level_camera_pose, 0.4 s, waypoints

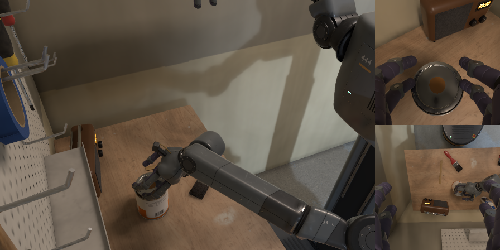R 13 355 936, 0 100 0, 38 0 -92, 151, tips 22 -87 176, 22 87 176, -22 87 176, -22 -87 176. L -128 854 681, -68 71 18, 26 0 97, 70, tips 22 45 176, 22 -44 176, -22 -50 176, -22 51 176. Camera 1009, 0 68 74, 100 0 0
R503589484500600500538500408151t500500500i500500500m500500500r500500500 L468713420432571518526500597070t500500500i500500500m500500500r500500500

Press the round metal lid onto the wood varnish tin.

L468716420432571519527500596070m500547487r500453487
